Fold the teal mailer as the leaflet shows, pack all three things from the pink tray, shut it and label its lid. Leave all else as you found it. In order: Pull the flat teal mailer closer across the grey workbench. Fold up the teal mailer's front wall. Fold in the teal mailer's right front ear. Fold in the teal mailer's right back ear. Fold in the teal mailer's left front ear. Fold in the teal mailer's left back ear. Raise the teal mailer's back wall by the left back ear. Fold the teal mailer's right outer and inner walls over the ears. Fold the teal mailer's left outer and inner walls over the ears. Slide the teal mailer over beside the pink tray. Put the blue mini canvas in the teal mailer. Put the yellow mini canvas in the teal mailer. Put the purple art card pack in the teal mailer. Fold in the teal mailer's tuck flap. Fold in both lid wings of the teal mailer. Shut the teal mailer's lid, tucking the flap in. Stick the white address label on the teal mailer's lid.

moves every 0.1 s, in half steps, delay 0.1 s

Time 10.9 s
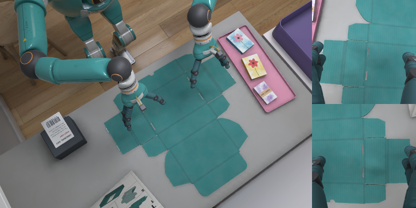C573 R493745317529590466417506444126t500425646i512574647m488574647e406716350 L551745354527584452417495445126t500575645i512426647m488426647e555712453

hold
hold
hold
R514528477 L512530477504500504500
R529558454 L526560452506500506500
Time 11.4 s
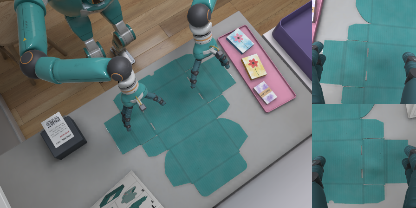C573 R492745317528590466417505445126t500425646i512574647m488574647e406715351 L551745354527584452417495445126t500575645i512426647m488426647e555711453

R534574443 L534574441508502505500
R534568445 L534570443508502505500
R532568449500502498500 L530570450508502505500
R527572456 L525572454506500504500
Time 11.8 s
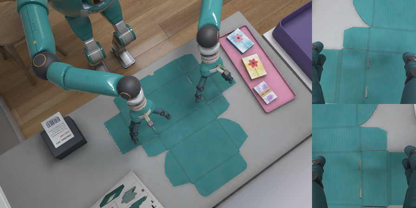C573 R499759306528590466417505445126t500425646i512574647m488574647e415721352 L557759343522588458417495445126t500575645i512426647m488426647e549718442

R516568471 L516570469504500502500
R507560487 L509560487
R502544496 L504544498
R502530500 L500530500
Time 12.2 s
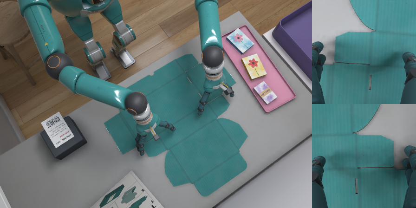C573 R503774299528590466416505445126t500425646i512574647m488574647e422728355 L561774336520590461416495445126t500575645i512426647m488426647e542725434

R500516500 L498516500
R498514500
Rm500498501
hold
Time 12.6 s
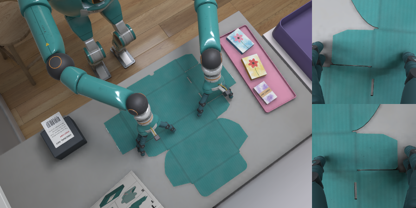C573 R503776299528589465417504445126t500425646i512574647m488576646e422730355 L561778336521589460416495446126t500575645i512426647m488425646e542727434

R496510502m500497501 L498506502
R489508517 L485506513
R483504537 L470506530m500502501
R474502554m500495502 L459504547
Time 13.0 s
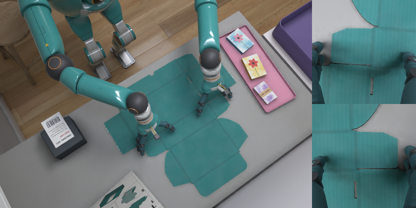C573 R503777300527590465417504445126t500425646i512574647m488577645e420730354 L560778337521590461416496446126t500575645i512426647m488424646e543727435

R469502565 L454504558m500504502
R459502573m500495503 L451504568m500505502
R454504578m500495503 L450504576m500505502
R450504578m500495502 L450504582
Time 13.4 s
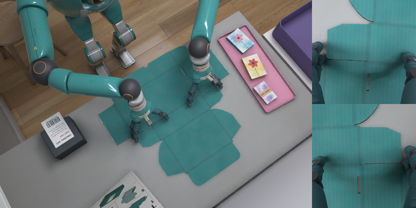C573 R496776314528589465417504445126t500425646i512574647m488575646e407730350 L550778349521589460416496446126t500575645i512426647m488424646e552726446

R450504576 L452506580m500505502
R455504570m500495501 L457506571m500505502
R462506559 L462506561
R469506546 L470506548
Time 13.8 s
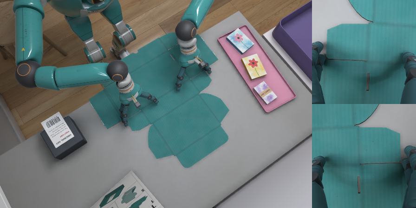C573 R486776329528589465417505445126t500425646i512574647m488573647e396730348 L540778366521589460416496446126t500575645i512426647m488425646e559725457

R477506536 L477506538e510492521
R486504521m500497501 L488506523
R495504508
Lm500505501
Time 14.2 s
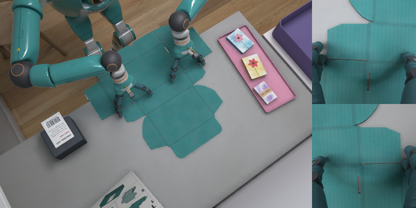C573 R481776337528589465417505445126t500425646i512574647m488573647e391730348 L535778374521589460416496446126t500575645i512426647m488426647e561723461

Rm500498501 L498506502
hold
R498494502e496496500 L498496502m500505502e500504504
R498480500e496490502 L498482502498498502500e500500504
R500462500500500498500m500499501e496480504 L500462500e498490504
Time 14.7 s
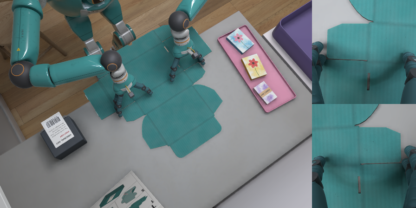C573 R481776337528590466417505445126t500425646i512574647m488573647e391729348 L535778374520590461416496446126t500575645i512426647m488427647e561723461

R500450500m500501500e498470506 L500448500m500498500e496480504
R500446500m500502499e499464508 L502448500498500500500m500496499e494470504
R500454500e499460508 L502454500e492464505
R500456500498500498500e499458510 L500456500e492462505
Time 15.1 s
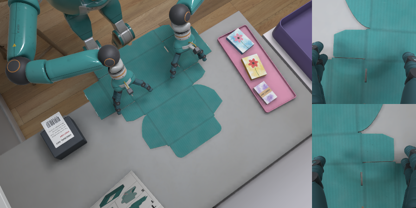C573 R481766337529589466417505445126t500425646i512574647m488573647e391723349 L535767374521589460416495445126t500575646i512426647m488428648e560719462

R500458500e497458510 L500458500e490460505
R500456500e499454512 L500456500e490458505
R500458500e499454512 L500456500498500498500e488458507
R500460500e499454514 L500460500e488460507
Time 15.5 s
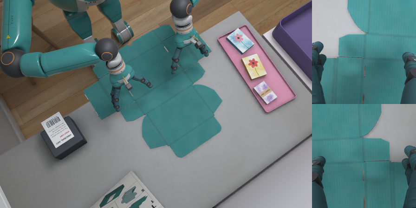C573 R481755337529589465417506445126t500425646i512574647m488574647e391713351 L535757374521589459416495445126t500575646i512426647m488427647e558710463

R500460500e497456516 L500460500e486458507
R500460502e497454518 L498460502e483458507
R500464502e498454522 L498464502e481458509
R498470500e498456524 L500472502502500502500e477460510
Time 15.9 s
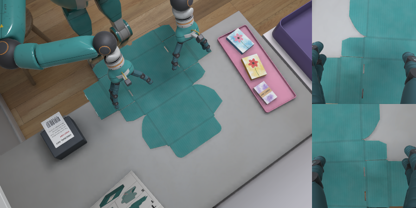C573 R481746337529589465417506445126t500425646i512574647m488574647e390703355 L535747374521588459416495445126t500575646i512426647m488427647e555701465

R498484500e500462528 L500484500e475466510
R500502500502500502500e502478524 L500500500502500502500e477482508
R500514500504500502500 L500514500504500502500
L500516502
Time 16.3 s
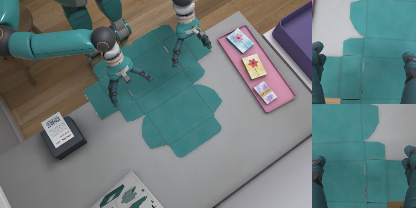C573 R481741337529589465417505445126t500425646i512574647m488574647e390695361 L534743374521589460416494445126t500575646i512426647m488427647e550693467

hold
hold
L500492500
R495500508502506498500t500507500i500494500m500493500 L496502500t500493500i500507500m500506500
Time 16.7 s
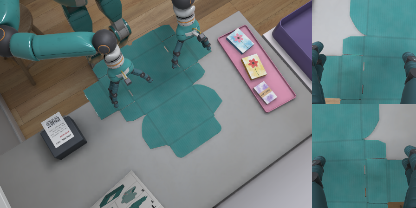C573 R481743337528590466417506445126t500425646i512574647m488574647e390696361 L535745374520590461416495445126t500575646i512426647m488427647e550694466

R484510525509520491500t500512500i500488500m500488500 L482514501500502498500t500488500i500512500m500511500
R473518540515530485500t500511500i500489500m500488500 L472524502502504494500t500489500i500511500m500511500
R467522547517532483500t500509499i500490499m500489499 L468526504501506492500t500491499i500511499m500510499
R468520549517532483500t500507500i500489500m500489500 L468528504502506494500t500493499i500511499m500510499
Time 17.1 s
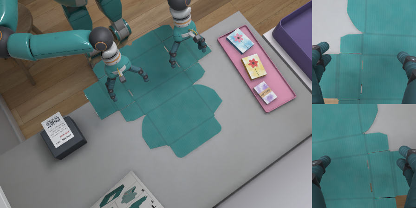C573 R478746342530590468411514457110t500436646i512563647m488563647e386698360 L531748374521590461416497447111t500564646i512437647m488437647e549696465

R470520548517534483500t500506500i500489500m500489500 L468528504504504496500t500494500i500511500m500510500
R472520548519534483500t500506500i500488500m500488500 L470528504504504494500t500494500i500512500m500511500
R470522548519534483500t500507500i500489500m500488500 L468530502502504494500t500493500i500513500m500512500
R468522549517534483500t500507500i500489500m500488500 L468530502502504494500t500492500i500511500m500511500
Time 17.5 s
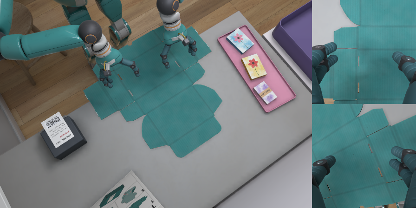C573 R471751353534590472406531483089t500444646i512551647m488550647e377704361 L524755375524590462413502450091t500557646i512450646m488449647e547698463

R470522548519534483500t500508500i500495500m500495500 L470530504502506494500t500492500i500505500m500504500
R470522548519534483500t500509500i500495500m500496500 L472530504502506496500t500492500i500504500m500505500
R470522548517534483500t500509500i500496500m500498500 L474534504504504496500t500491500i500502500
R472522548517532483500t500498500i500499500 L478534502502502496500t500501500i500503500m500502500
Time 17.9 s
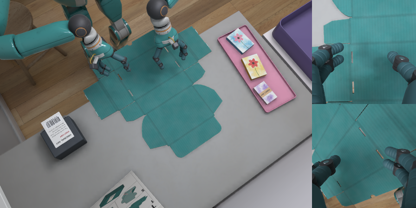C573 R464756364539588474411543512071t500453646i512542647m488540647e369711363 L518762376526589462412506453072t500547646i512459646m488458647e545702460

R472524548519532483500t500506499i500491499m500492499 L482536501502502496500t500492499i500509499m500510499
R474524548519534483500t500504500i500499500m500499500 L486540501t500499500i500501500m500501500
R480528552517534483500t500504500 L492542501500502498500t500488499i500506499m500507499
R490532553517532483500t500502500 L496540500t500499500i500496500m500497500
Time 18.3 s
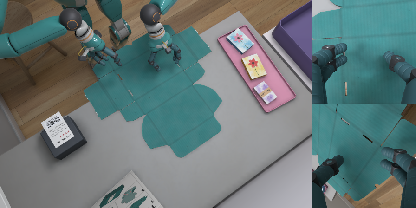C573 R458761375545586475424551540060t500458645i512536646m488535646e361719367 L513770377528589464411509455059t500541645i512465646m488464646e542707457

R500536554517532483500i500501500 L498536500m500497500
R508540556517534483500 L500532500i500495501
R512546555517532483500t500501500 L500522500
R513554545515526487500e511566539 L502522502
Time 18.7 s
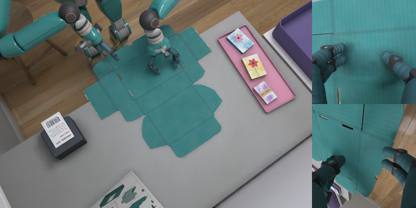C573 R458769387550583474444554563060t500460645i512538647m488537647e361733373 L513777376528589463411509456059t500538645i512462646m488462646e541711457

R516564525509516491500e507550534 L502526502t500503501
R515560507504508496500 L504530504
R510532499 Lt500505502
Lt500506503
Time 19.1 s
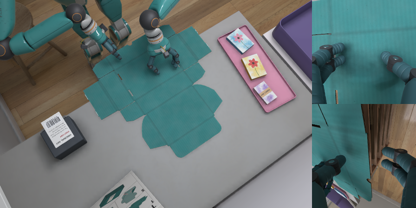C573 R461782394552581473458552574060t500461646i512538647m488538647e362745381 L512778376527588461411507456059t500536644i512461647m488461646e541712458

Lt500507503
R502498496 Lt500508503
Lt500509502m500501501
Lt500510502
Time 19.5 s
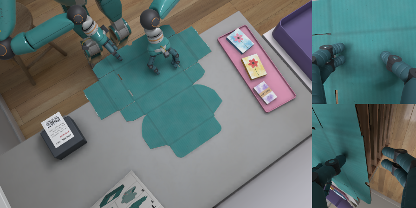C573 R461783394552581473458552574060t500461646i512538647m488538647e362745382 L512778376526588460410506456059t500536645i512461647m488461646e541712458

R504496494 Lt500510502
R503496492 Lt500511502
R503498492 Lt500511502
Lt500512502
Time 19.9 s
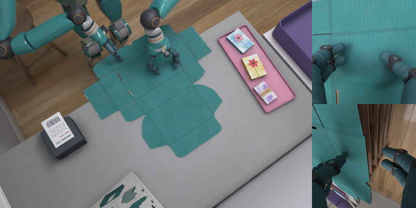C573 R461782394552581473457552574060t500461646i512538647m488538647e362745381 L512778376526588460410507456059t500537645i512461647m488462647e541712458

hold
Lt500513501m500499501
R507498489
R520498470 Lt500513501
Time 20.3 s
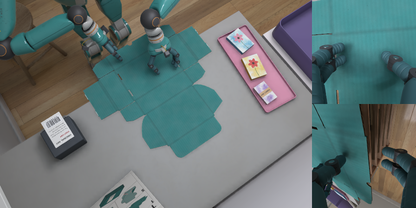C573 R461782393552581473457552574060t500461646i512538647m488538647e362745381 L513777377526588460410507456059t500538645i512461647m488462647e541712458

R527492458 Lt500513501m500498501
R525474460502498502500 Lt500513501m500497501
R518456471504496502500 Lt500514501
R513446481506494502500e512458469 Lm500496500
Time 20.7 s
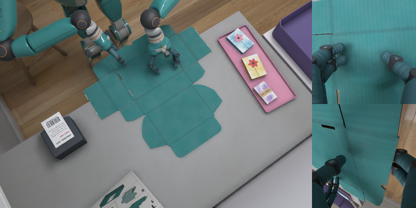C573 R466779386552581474456551574060t500461646i512538647m488539647e365742378 L513777377526588461411507456060t500539645i512461647m488463647e541712458

R511444481508492503500 Lt500514501
R516444475508492503500m500496500 Lt500514501m500495500
R520450468506494506500m500495500
R523456462505496508500m500494499
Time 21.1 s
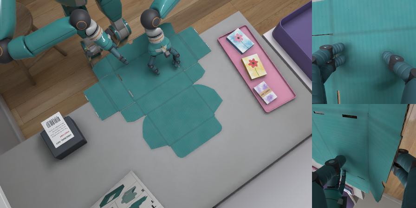C573 R469768382551584481451546574063t500461646i512540647m488542647e368734372 L513777376526588460411506456061t500539645i512461647m488461647e541711458

R529466456501498512500m500492499
R532480451497500516500i500495500 Lt500511501
R534492449493498519500i500494499m500492499 Lt500498501i500504500m500504500
R536506451490492521500i500492499m500492499 Lt500491499i500508499m500508499
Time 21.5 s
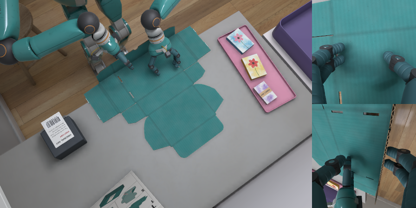C573 R474761373543588481446542573064t500461646i512543647m488540647e377726367 L513778376526588460411506455064t500541645i512461647m488460647e541712458

R535518453490488521500i500491499 Lt500485498i500511499m500512499
R531528458489486519500i500490499m500494499 Lt500488498i500507499m500511499
R524528468491486515500i500490499 Lt500493500i500501500m500508500
R513520483497492508500i500489499m500503501 Lt500499500i500496500m500506500
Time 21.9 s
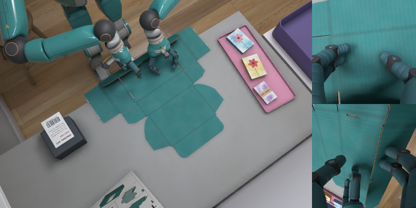C573 R481765365532592479434538565059t500461646i512542646m488533646e389722366 L512778375527588460411507455052t500534644i512470646m488461646e541712457

Rm500505501 Lt500501501i500495500m500504500
Ri500486500 Lt500502501i500495500m500503500
Ri500485499 Lt500502501m500502500
R496504494498502496500t500499500m500502500 Lt500503501i500497500m500501500
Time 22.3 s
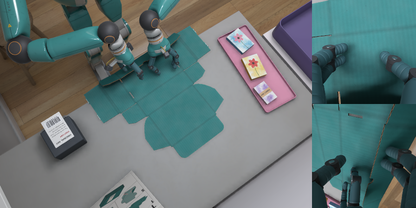C573 R482765365530593480431536564062t500461646i512543646m488537647e391721366 L513778376527588460411507455054t500535644i512465646m488462646e540712457

R482488503503506486500i500485499m500502500
R469480516508510477500i500486499 Li500498501m500500501
R462486533510510475500i500491500 Lt500503502
R461498543510508477500i500496500
